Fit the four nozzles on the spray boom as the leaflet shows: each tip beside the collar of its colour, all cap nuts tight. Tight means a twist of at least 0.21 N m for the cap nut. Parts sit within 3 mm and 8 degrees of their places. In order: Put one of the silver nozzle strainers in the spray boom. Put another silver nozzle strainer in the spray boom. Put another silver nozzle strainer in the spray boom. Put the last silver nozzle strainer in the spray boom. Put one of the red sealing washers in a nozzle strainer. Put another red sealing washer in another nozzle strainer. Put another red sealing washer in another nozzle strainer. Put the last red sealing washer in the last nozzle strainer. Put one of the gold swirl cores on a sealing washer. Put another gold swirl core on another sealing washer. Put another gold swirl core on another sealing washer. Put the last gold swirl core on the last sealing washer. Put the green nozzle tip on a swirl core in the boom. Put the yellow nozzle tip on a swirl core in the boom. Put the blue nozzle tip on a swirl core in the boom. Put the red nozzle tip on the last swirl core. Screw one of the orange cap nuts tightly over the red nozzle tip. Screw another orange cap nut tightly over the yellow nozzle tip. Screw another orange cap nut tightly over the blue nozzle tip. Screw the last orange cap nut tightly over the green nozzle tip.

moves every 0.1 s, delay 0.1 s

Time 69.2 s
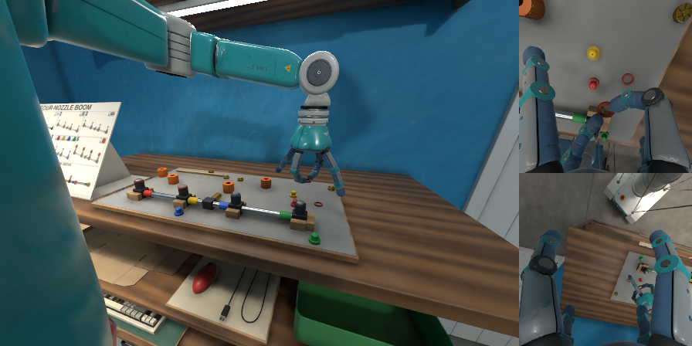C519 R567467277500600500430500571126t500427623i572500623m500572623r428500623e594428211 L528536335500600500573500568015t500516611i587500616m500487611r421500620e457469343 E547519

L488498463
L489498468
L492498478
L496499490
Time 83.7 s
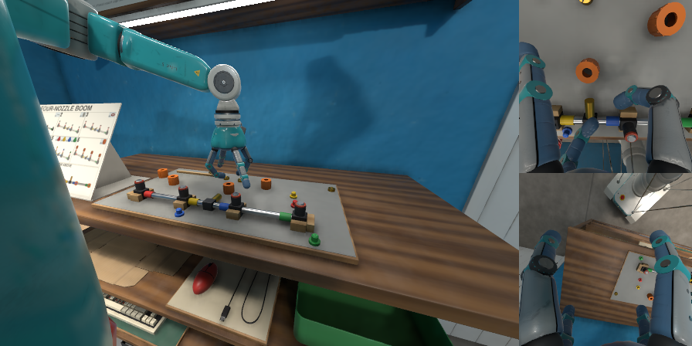C519 R567468277500600500430500571126t500427623i572500623m500572623r428500623e594428211 L482538351501600500586500551029t500522611i592500612m500479611r404500608e414462334 E547519

L485499552501500501500
L485500551
L486503548
L487507542
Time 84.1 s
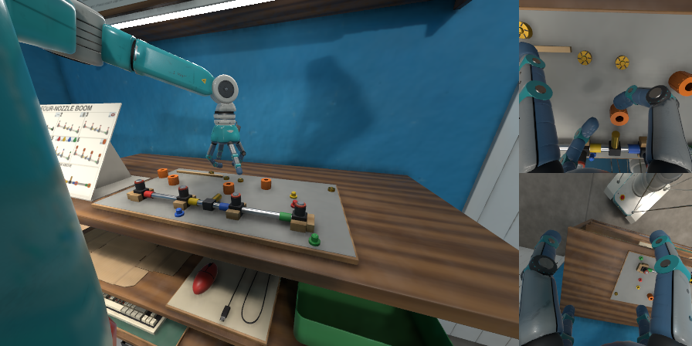C519 R567468277500600500430500571126t500427623i572500623m500572623r428500623e594428211 L476539374500600500586500551029t500522611i592500612m500479611r404500608e416464335 E547519

L491513529
L494515517
L497509507e505502502
hold
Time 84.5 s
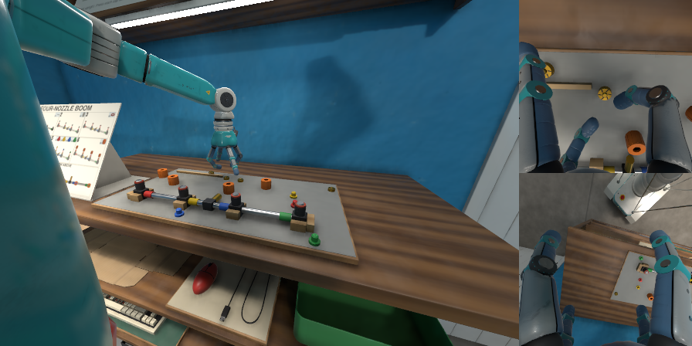C519 R567468277500600500430500571126t500427623i572500623m500572623r428500623e594428211 L472545385500600500586500551029t500522611i592500612m500479611r404500608e420469338 E547519

hold
hold
L500506499
L500514499
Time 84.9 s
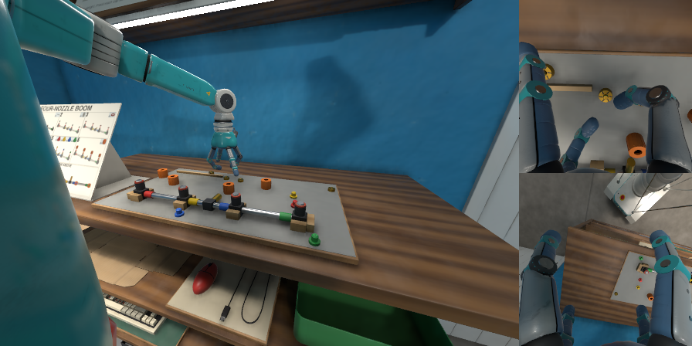C519 R567468277500600500430500571126t500427623i572500623m500572623r428500623e594428211 L472545385500600500586500551029t500522611i592500612m500479611r404500608e421469338 E547519

L499517499
L499516499
L500513499
L500508499
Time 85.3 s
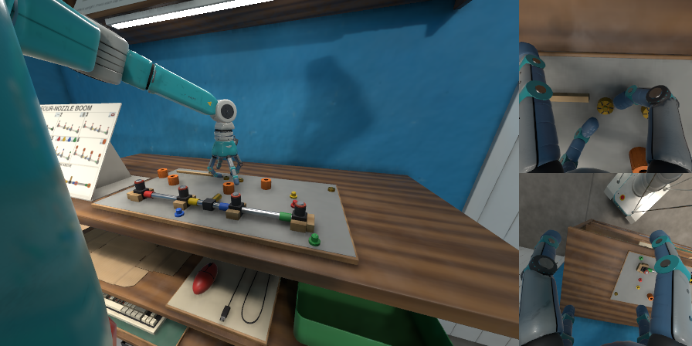C519 R567468277500600500430500571126t500427623i572500623m500572623r428500623e594428211 L472553385500600500586500551029t500522611i592500612m500479611r404500608e422472339 E547519

hold
L499500499
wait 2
Lt500496500m500504500
Lt500495500m500505500
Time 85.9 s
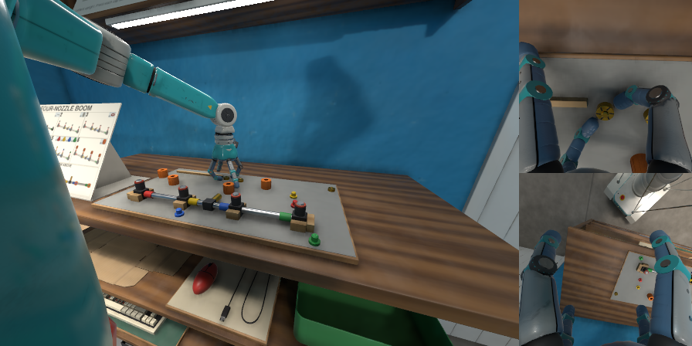C519 R567468277500600500430500571126t500427623i572500623m500572623r428500623e594428211 L472554385500600500586500551029t500521611i592500612m500479611r404500608e422473339 E547519

Lt500495500m500505500
Lt500496500m500505500
Lt500496500m500505500
Lt500496500m500505500
Lt500500499m500503498
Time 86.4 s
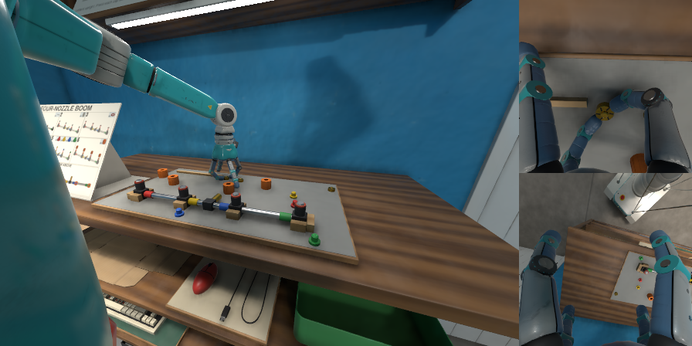C519 R567468277500600500430500571126t500427623i572500623m500572623r428500623e594428211 L472554385500600500586500551017t500515612i592500612m500485612r404500608e422473339 E547519

Lt500498497i502500499m500506495r504500504
L500498500i499500501r505500504
L500492500t500495497i497500502m500506496r505500504
L499483499i496500503m500505498r505500504
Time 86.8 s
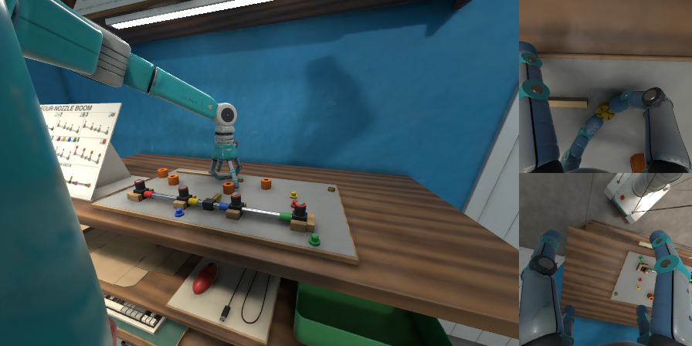C519 R567468277500600500430500571126t500427623i572500623m500572623r428500623e594428211 L472554385500600500586500551016t500516611i592500612m500486610r407500612e422473339 E547519

L497475497i496500503r505500504
L493470495t500496498i495500503r505500504
L481470486m500506497r506500504
L469474477
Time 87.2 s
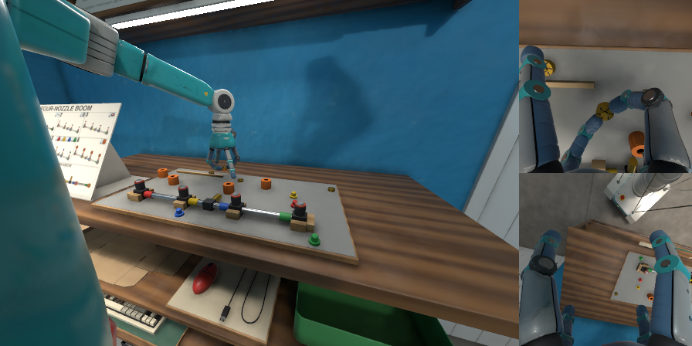C519 R567468277500600500430500571126t500427623i572500623m500572623r428500623e594428211 L470544383500600500586500551016t500515611i587500616m500486611r412500616e419468337 E547519

L460482471i496500503
L457489469i495500503r503500502
L456495469
L456497469499500500500i499500500r503500501
